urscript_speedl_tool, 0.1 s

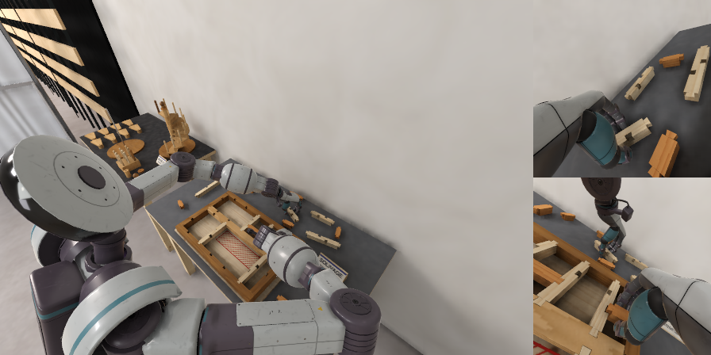R 13 1003 685, -1 100 1, 70 0 72, 19, tips 20 38 153, 34 77 154, 9 77 154. L 81 1039 958, 0 100 0, -90 0 -43, 33, tips 21 -31 153, 34 -84 155, 9 -84 154. Base. Camera 1848, -4 63 78, 100 6 0

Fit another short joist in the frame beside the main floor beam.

speedl(in_tool([-0.001, -0.001, 0.033, 0.00, 0.00, 0.00]), a=5) # right
rq_move(246) # right
set_thumb([0.000, 0.000, 0.000]) # right
set_index([0.000, 0.000, 0.000]) # right
set_middle([0.000, 0.000, 0.000]) # right
speedl(in_tool([0.000, 0.000, 0.000, 0.00, 0.00, 0.00]), a=5) # left
rq_move(185) # left
set_thumb([0.000, 0.000, 0.000]) # left
set_index([0.000, 0.000, 0.000]) # left
set_middle([0.000, 0.000, 0.000]) # left
set_base([0.000, 0.000, 0.00])
